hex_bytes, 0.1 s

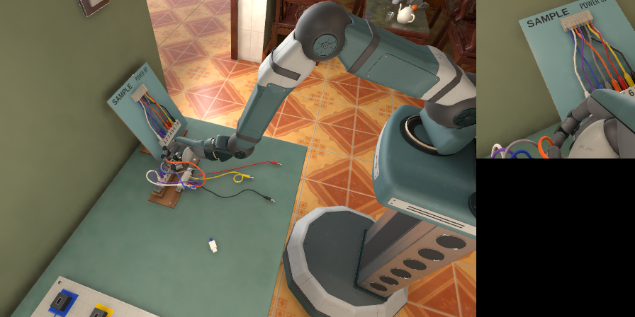R -210 643 487, -74 45 -50, -59 -7 81, 0, tips 18 39 106, 19 52 108, 7 44 64. Base. Camera 704, 1 78 62, 100 -1 0

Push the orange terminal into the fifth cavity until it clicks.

800800800800800800E9C7FA79F81E7F285B8177FA7F9822800800800
